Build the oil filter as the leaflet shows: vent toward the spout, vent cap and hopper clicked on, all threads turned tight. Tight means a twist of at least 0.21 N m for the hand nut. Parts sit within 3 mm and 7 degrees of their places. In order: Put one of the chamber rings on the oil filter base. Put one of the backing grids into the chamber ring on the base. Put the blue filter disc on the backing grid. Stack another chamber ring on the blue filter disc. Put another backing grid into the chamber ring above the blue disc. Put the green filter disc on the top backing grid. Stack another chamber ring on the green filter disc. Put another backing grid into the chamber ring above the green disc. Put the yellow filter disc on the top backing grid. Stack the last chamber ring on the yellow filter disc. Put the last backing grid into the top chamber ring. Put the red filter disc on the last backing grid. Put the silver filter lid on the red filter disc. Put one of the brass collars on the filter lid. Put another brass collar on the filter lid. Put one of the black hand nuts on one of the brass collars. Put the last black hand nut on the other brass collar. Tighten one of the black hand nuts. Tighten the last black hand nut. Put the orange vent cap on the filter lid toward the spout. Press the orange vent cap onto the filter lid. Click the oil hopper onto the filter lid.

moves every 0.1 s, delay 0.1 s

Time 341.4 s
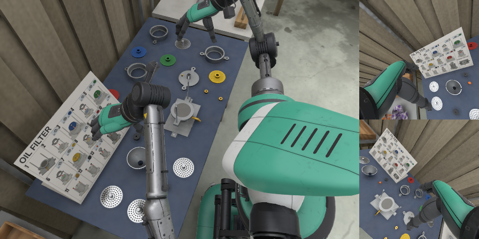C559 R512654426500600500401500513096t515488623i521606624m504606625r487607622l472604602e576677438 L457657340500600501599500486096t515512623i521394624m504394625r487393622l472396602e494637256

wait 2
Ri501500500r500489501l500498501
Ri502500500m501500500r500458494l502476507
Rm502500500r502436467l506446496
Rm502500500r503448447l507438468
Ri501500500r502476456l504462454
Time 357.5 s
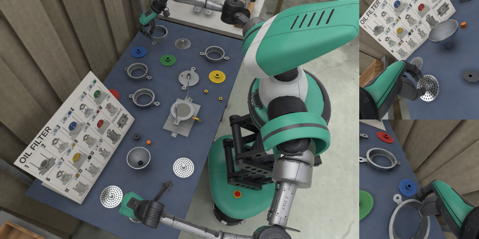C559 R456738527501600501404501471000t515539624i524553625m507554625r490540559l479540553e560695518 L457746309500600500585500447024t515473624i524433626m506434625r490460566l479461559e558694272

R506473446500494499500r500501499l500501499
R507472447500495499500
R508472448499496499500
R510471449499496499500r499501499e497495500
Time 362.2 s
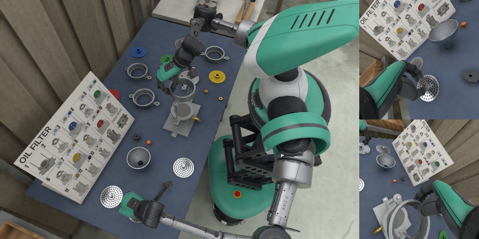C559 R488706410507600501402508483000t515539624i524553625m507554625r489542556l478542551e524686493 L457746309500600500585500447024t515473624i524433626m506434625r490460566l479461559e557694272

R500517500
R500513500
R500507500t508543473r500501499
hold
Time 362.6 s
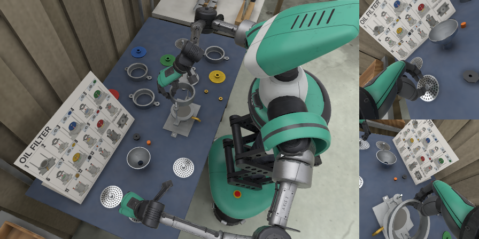C559 R488713410508600501402508483000t515539624i524553625m507554625r489542556l478542551e526690495 L457746309500600500585500447024t515473624i524433626m506434625r490460566l479461559e557694272

hold
hold
R500509500 L500509498
R500519500499500500500 L500518496
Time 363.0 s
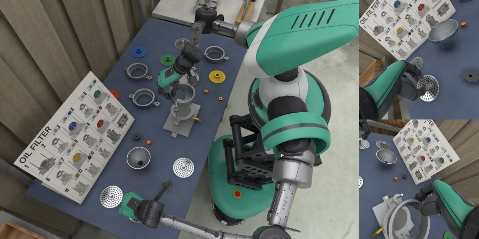C559 R488714410508600501402508483000t516539624i524553625m507554625r490543556l478542551e526690495 L457746309500600500585500447024t515473624i524433626m506434625r490460566l479461559e557694272

R500528500 L500519497
R500531500e506510505 L500513499
R500532501e506510505 L500507500
R500531501500501501500e506511504
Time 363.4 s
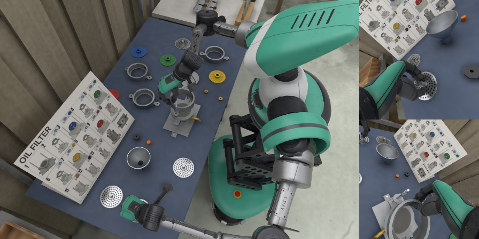C559 R488725410508600500402508482000t516539624i524553625m507554625r490543556l478542551e528694496 L457753308500600500585500447024t515473624i524433626m506434625r490460566l479461559e557696272

R500526500e505510502
R500520500e504507501
R500513500
R501508500
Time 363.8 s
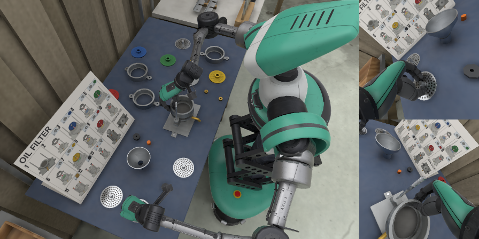C559 R488736410507600500402507483000t516539624i524552625m507554625r490543556l478542551e530698498 L457754308500600500585500447024t515473624i524433626m506434625r490460566l479461559e557697272

R501504500
hold
hold
Rt504524490i497488495m498489494 L500500500t500495500i500505500m500505500
R500500500t500499500i500499500m500499500 L500501500
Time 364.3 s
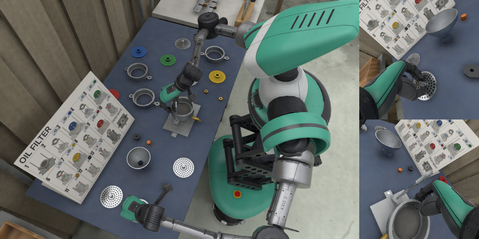C559 R488739410506600500402506483000t516539624i524553625m507554625r490543556l478542551e531699498 L457754308500600500585500447024t515473624i524433626m506434625r490460566l479461559e557696272

Ri500501500m500501500 Li500506500m500505500
Rt500499500i499502500m501502500 Lt500496500i500506500m500505500
R501499500t500499500i500502500m501502500 Lt500496500i500506500m500505500
R501496500t500499500i500503500m500503500 Lt500496500i500506500m500505500
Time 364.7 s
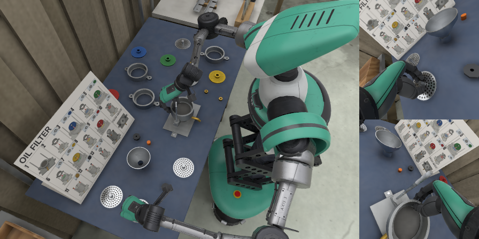C559 R488739410507600500402507483004t516536625i524554626m507555625r490543556l478542551e531699498 L457754308500600500585500447012t515467624i524440626m506440626r490460566l479461559e557697273

R500487500t500492499i500510499m500509499r500499504l501498502 Lt500501500i500506500m500505500
R499476503500499500500t500488500i499514500m500513500l500499503 Lt500498499i499502499m500501499
R494468515500498500500t500487500i500515500m500514500r500498507l501498506 Lt500493498i499503498m500502498r500500499
R487467530500497501500i500510500 Lt501487496i499503498m500503497r500500497l500500497
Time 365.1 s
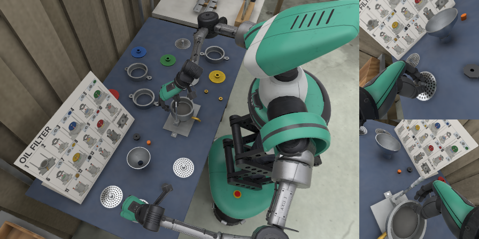C559 R488733411507600500402507483019t516529624i524563625m507564625r490542559l478540553e530698498 L457754308500600500585500447007t515467625i524445626m506444626r490460566l479461559e557697273

R480478545500496501500r500500503l500500503 Lt501487496i499504498m500505498
R476492556500495501500r500500502l500500502 Lr500500497
R475502560500495501500r500500502l500500502e539489529 Lt501490497i499505498m500506498r500500497l501499498
R475505560500495501500r500499503e536488524 L500497500l501499498
